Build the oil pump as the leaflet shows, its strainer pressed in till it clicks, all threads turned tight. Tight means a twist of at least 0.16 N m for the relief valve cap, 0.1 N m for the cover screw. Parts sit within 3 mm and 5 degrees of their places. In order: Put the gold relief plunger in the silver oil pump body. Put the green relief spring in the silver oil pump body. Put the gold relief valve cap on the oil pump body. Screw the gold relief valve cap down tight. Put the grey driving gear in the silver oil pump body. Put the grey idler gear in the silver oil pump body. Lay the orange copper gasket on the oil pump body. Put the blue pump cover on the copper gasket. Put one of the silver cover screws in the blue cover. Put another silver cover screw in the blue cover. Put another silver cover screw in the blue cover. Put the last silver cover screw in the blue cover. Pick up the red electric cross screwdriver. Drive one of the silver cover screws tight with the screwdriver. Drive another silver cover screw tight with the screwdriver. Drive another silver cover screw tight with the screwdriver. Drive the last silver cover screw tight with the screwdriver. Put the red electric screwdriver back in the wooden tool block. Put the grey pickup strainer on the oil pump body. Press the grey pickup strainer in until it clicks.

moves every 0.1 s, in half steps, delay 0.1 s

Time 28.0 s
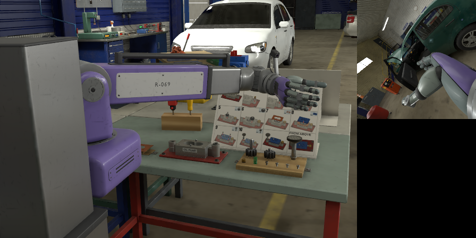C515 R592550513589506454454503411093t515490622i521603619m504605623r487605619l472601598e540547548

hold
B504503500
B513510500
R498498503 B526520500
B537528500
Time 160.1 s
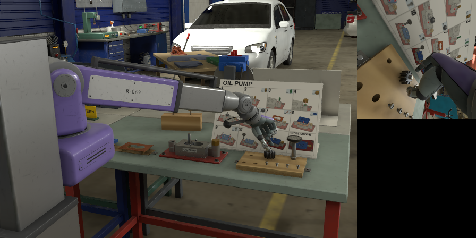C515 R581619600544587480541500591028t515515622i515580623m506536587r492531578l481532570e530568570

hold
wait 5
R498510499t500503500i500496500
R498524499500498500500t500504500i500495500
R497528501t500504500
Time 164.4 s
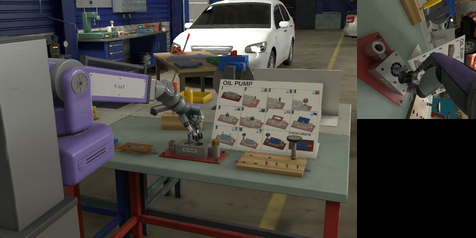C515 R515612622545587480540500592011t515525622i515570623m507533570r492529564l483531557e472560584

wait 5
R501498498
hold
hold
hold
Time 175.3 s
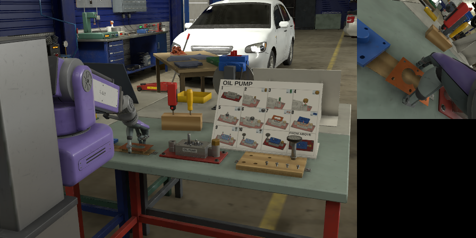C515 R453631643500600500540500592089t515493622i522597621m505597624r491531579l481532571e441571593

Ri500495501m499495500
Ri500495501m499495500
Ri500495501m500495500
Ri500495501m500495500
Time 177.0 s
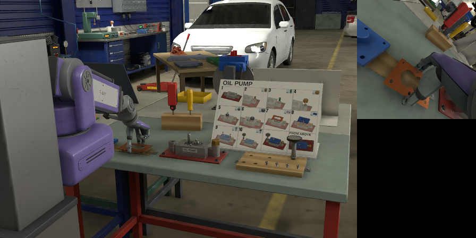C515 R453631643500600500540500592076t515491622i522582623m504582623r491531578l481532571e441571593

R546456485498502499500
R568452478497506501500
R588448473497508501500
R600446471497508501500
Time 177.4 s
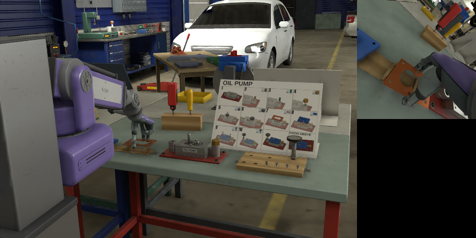C515 R460624641500600499541501591076t515491622i523582623m504582623r491531578l481532571e446566591

R602448470496506499500
R605450470496506499500
R608456469
R609464468500500500500
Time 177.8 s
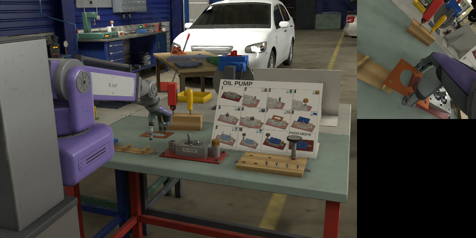C515 R479614635499600497545503589076t515491622i523582623m504582623r491531578l481532571e460558588

R611472469503496499500
R612482467504492498500
R607498471504490498500
R593518474504492498500
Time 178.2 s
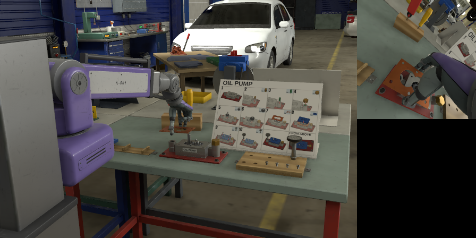C515 R500609630499600498543503590076t515491622i523582623m504582623r491531578l481532571e478554584

R560542483503494499500
R526556491
R504546498
R498524499
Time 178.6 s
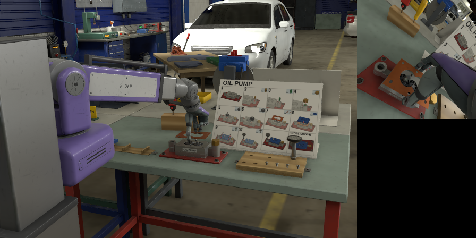C515 R513615626499600500539501592076t515491622i523582623m504582623r491531578l481532571e490559581

hold
R498500499
hold
hold
R500500500501502503500
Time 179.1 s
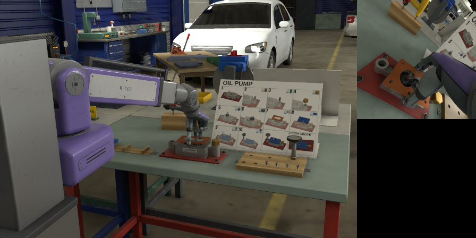C515 R513619626500600499539501592076t515491622i523582623m504582623r491531578l481532571e490562581

R502502501500504507500
R502506501500504507500
R503508499
R501510498
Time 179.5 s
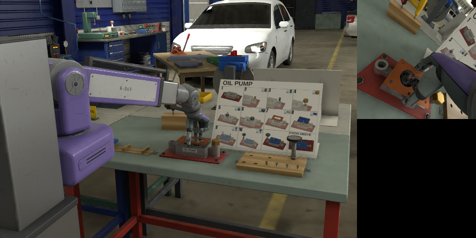C515 R513620627496600500541502591076t515491622i523582623m504582623r491531578l481532571e491563582

R501512498
R498512499
R498512499
R499510497
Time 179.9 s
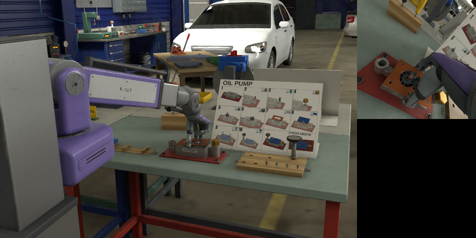C515 R513622627496600500541502591076t515491622i523582623m504582623r491531578l481532571e491565582

R501506498
hold
R500498500
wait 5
R501498498t500501500i500498500m500499500
R501496498t500501500i500501500m500501500
Rt500499500
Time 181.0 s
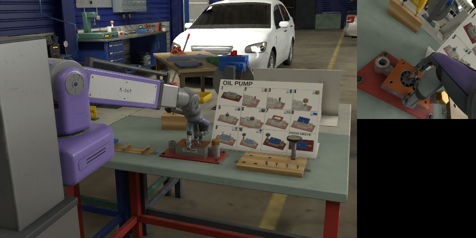C515 R513623627496600499541502591077t515490621i523582623m504583623r491531578l481532571e491566582

Ri500501500m500501500
R499498497t500499500i500501500m500501500
R498498496t500499500i500502500m500502500
Ri500505500m500505500
Rt499500500i500511499m501512500
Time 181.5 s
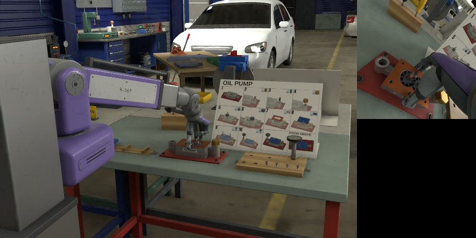C515 R513623626496600500541502591080t516489621i523584623m504585623r491531578l481532571e491565581

Ri501515498m501517500
Rt500501501i501514497m502516500
Ri501510497
hold
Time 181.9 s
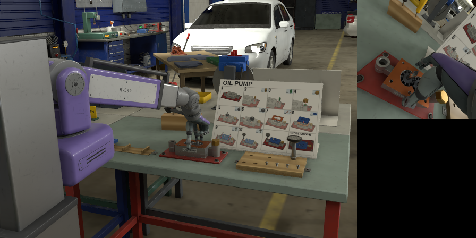C515 R513623626496600499541502591093t515489622i523599621m505601623r491531578l481532571e491565581

R492482502502502501500t500503500i500499500
R478452511506504499500t500511502i500494502m500495501r500500498l501500499
R451444525511510498500t500502500i500499501m500499500r500500499l501500500
R421466541519516496500t500505501i500499500m500497500
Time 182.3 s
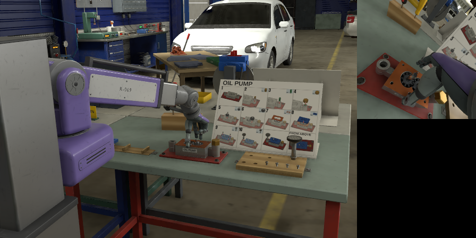C515 R511619627496600501542501591093t515493623i524601620m506604623r491531578l482532570e489563581

R401496549522518496500t500519501i500493502m500490501r500499497l501500498
R390514551521518497500t500498499i500501500m500499499r500500501l500501501
R387518552517514497500t500506500i500497501m500497500r500500499l501500499
R385516548511510498500t500488498i500504499m500505499r500500501l500501502
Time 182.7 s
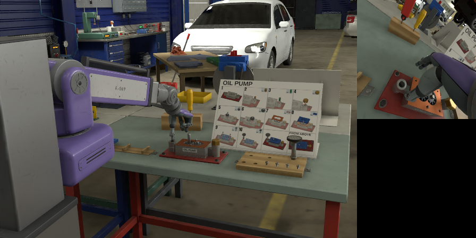C515 R495616636499599513552489585076t515505624i524597621m506597624r491531577l482532569e471563583

R383510544
R383506541i500503499
R382502538497498501500
R382500535494494501500
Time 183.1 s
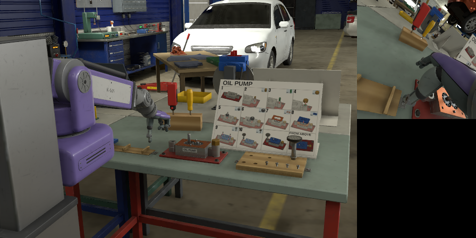C515 R473618645502598518555484582091t515494622i524600620m506601623r491531578l482533570e452566589

R382496535492492502500
R383496534490490500500
R381494533489488502500
R379494532489488502500
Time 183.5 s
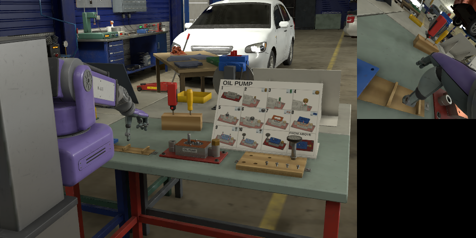C515 R450618652501599513552488585093t515493622i524601620m506602623r491531578l481533570e435565596

R380494530487488501500
R382496531487488501500
R393504529489490502500
R411516524491492503500
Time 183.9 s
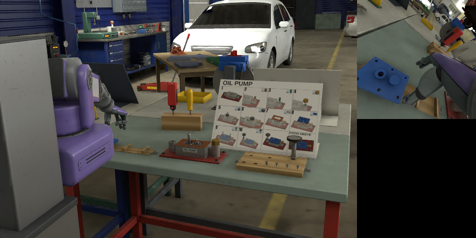C515 R427618657501600505545495589093t515493622i524601620m506602623r491531578l481533570e418563604

R439520514493494503500
R472516505
R493508500
hold
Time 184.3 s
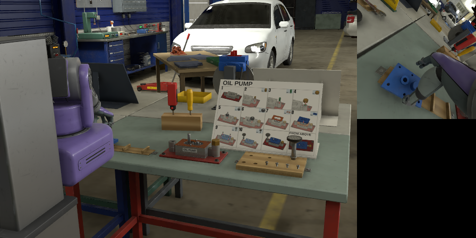C515 R414621661500600500541500591093t515493622i524601620m506602623r491531578l481533570e409564610

hold
hold
R501514488500498500500t500503500i500497501m500497500
R497530479500496500500t500504500i500496501m500496500
R496538481t500504500i500496501m500496500
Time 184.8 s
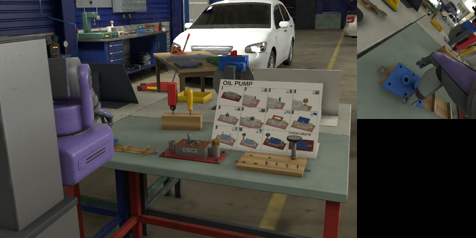C515 R414622660500600500541500591092t515494622i524600620m506601623r491531578l481533570e409565609

R500530490500498500500t500504500i500496501m500496500
R502518497t500504500i500499501m500496500
R501506498t500504500m500496500
Rt500504500i500503499m500496500
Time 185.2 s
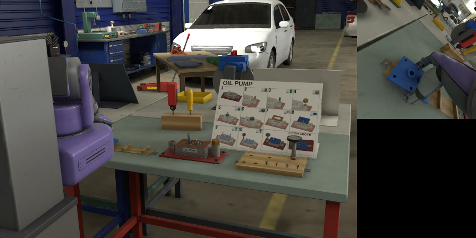C515 R414628658500600500539500592082t515499622i524596621m506596623r491531578l481533570e409570607

Rt500504500m500501500
Rm500501500
Rt500509500i500494501m500494500r500500498l501500499
Rt501521499i499487503m500487500r500499496l501499497
Rt501531497i499483503m500482499l502499496
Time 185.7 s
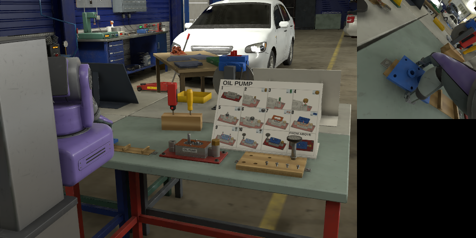C515 R413629658500600500540500592079t515503622i524598621m506595623r491531578l482533570e409571607

Ri499486502r500499496l502499496
Rt502532496i499485502m500482498r500499496l502500496
Rr500499496l501499496
Ri499487502m500484499r500499496l501499496
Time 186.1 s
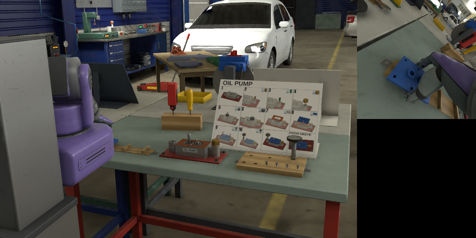C515 R413629658500600500540500592075t515503622i524594622m506593623r492530574l483531565e409571607

Rr500499496l501499496
R508492496r500499496l501500496
R519480494r500499496
R542470485r500499496l500500498
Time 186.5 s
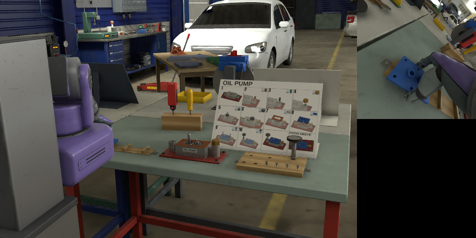C515 R414628658500600500540500592075t515504623i523594622m506593623r492529569l484530560e409570607

R571466474
R597466464
R613468458497498501500r500500497l500501499
R619468457
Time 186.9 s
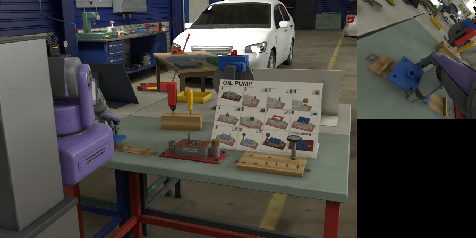C515 R425623654500600500539500592075t515504623i524594622m506593623r492528566l483530558e418566603

R620470456
R620470456
R620470456498500499500
R619470457
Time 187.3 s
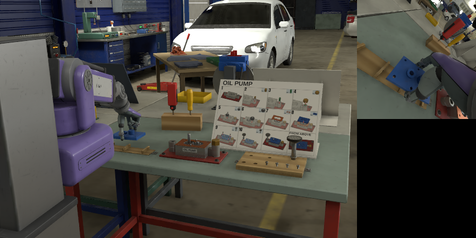C515 R447618646499600499538502592075t515504623i524594622m506593623r492528565l483531556e437561596

R619470457
R620472456498500499500
R619472457
R619474457
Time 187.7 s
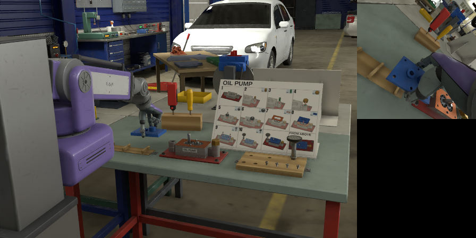C515 R470613638499600498538502592075t515504623i524594622m506593623r492528564l483531556e454557589

R619472457500500500500
R619476457
R619478457503502499500
R609486461504502498500
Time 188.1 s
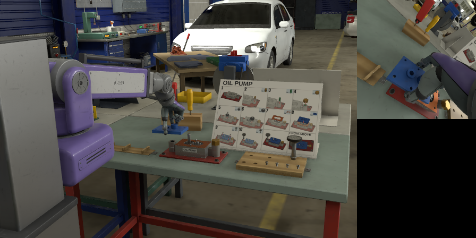C515 R492609630498600498538503593075t515504623i524594622m506593623r492528564l483531556e473553583

R593496466504504498500
R567504476
R535506488501502498500
R511504495
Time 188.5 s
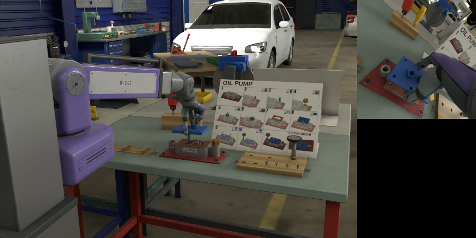C515 R510608624499600500539501592075t515504623i524594622m506593623r492528564l483531556e487553578

hold
hold
hold
R498498499
R499500497501500503500
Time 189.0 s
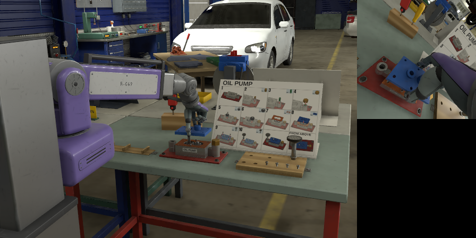C515 R512609624499600500540500592075t515504623i524594622m506593623r492528564l483531556e488554578

R501504498502500504500
R501506498
R500510500
R498510499
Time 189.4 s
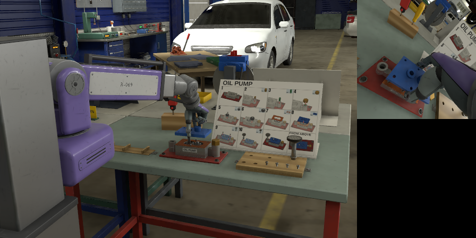C515 R512610624498600501540500592075t515504623i524594622m506593623r492528564l483531556e489555578

R498510499
R498510499
R501510498
R501510498t501533495i500488502m499483499r500501498
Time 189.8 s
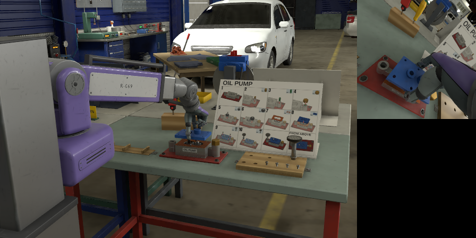C515 R512613624498600501540500592075t515504623i524594622m506593623r492528564l483531556e489557578

R501508498
R498508499
R498508499
R498510499
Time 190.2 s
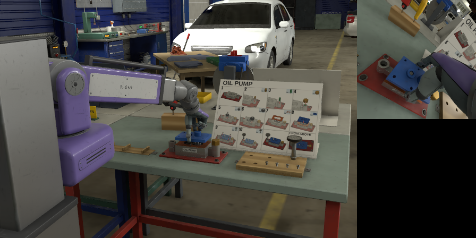C515 R512615624498600501540500592075t515504623i524594622m506593623r492529564l483531556e489559578

R501510498
R501510498
R499510497
R498510499
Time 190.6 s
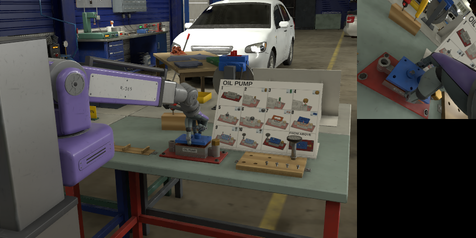C515 R512618624498600501540500592075t515504623i524594622m506593623r492529564l483531556e489561578

R498508499
R500508500
hold
R501502498
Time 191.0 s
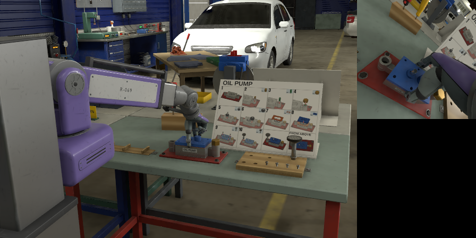C515 R512620624498600501540500592075t515504623i524594622m506593623r492529564l483531556e489563578

R499500497
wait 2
Rt501518499i500493501m500490500
Rt500502500i500499500m500499500r500500499
Rt500499500i500501500m500501500r500500499
Rr499500500
Rt500500501i500501500m500501500r499500500
Rt500499500i500501500m500501500r500500499
Rt500496500i500504499m500505500r500500501l500500501
Rt500492499i500507498m500508500r500501506l500499505
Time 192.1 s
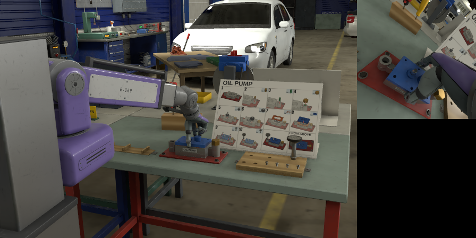C515 R512620624498600501540500592080t515501623i524597621m506596623r492528564l483531556e489564578

Rt500491500i500507498m500508500l500500509
Rt500494500i500503499m500504500r499503507l500501510
Rr499502507l500501505
R500480500r499501506
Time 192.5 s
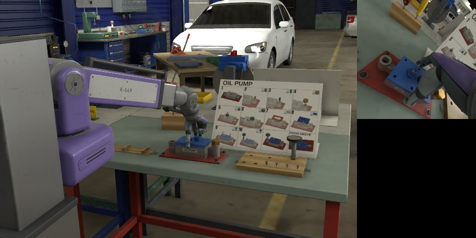C515 R512620624498600501540500592093t515492622i524603619m506603623r492530572l482531565e489564578

R500450500i500499500r500500504l500501502
R501426498l500501505
R501420498
R501440498
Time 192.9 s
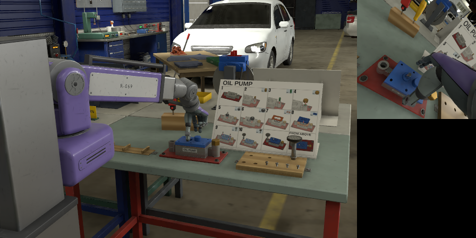C515 R512611624498600501540500592093t515492622i524602619m506603623r491531577l482532568e489558578

R500468500
R498490499
hold
hold
B501504500
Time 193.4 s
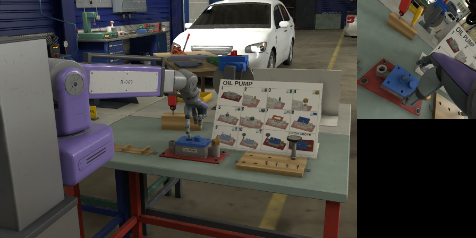C515 R512605624498600501540500592093t515492622i524602619m506603623r492531578l482532570e489551578

B506516500
B511530500
B514539500
B513538500
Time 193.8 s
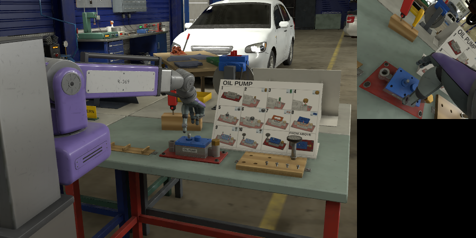C515 R507605628497600501540500592093t515492622i524602619m506603623r492531578l482532570e484551582

B509527500
B504512500
hold
hold
